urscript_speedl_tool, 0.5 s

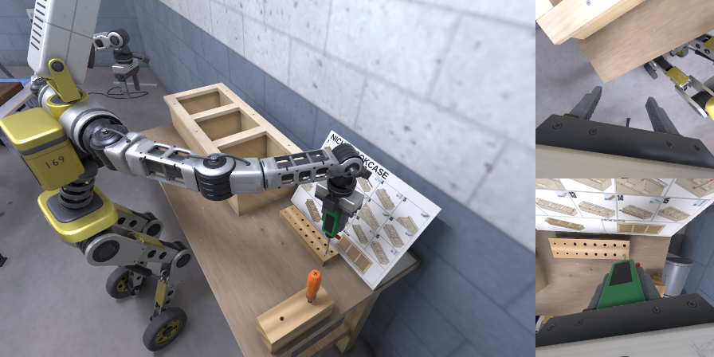R 183 622 528, 1 100 -1, 73 -2 -68, 42. L -562 556 1174, -3 100 -4, -15 -5 -99, 78. Base. Camera 810, 0 66 75, 100 -1 0

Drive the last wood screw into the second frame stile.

speedl(in_tool([0.002, 0.000, -0.019, 0.00, 0.00, 0.00]), a=5) # right
rq_move(181) # right
speedl(in_tool([0.000, 0.000, 0.000, 0.00, 0.00, 0.00]), a=5) # left
rq_move(75) # left
set_base([0.000, 0.000, 0.000])
